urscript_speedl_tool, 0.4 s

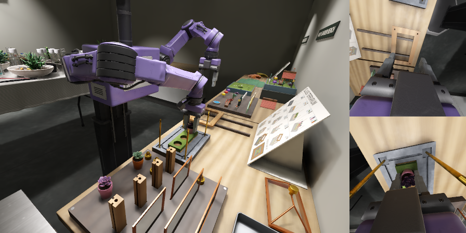R 97 354 628, 0 100 0, 85 0 -53, 35. L 183 185 827, 0 100 0, -85 0 53, 67. Base. Camera 392, 3 43 90, 100 -7 0

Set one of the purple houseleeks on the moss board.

speedl(in_tool([0.000, -0.001, 0.003, 0.00, 0.01, 0.00]), a=5) # right
rq_move(166) # right
speedl(in_tool([0.000, 0.000, 0.000, 0.00, 0.00, 0.00]), a=5) # left
rq_move(73) # left
set_base([0.000, 0.000, 0.000])
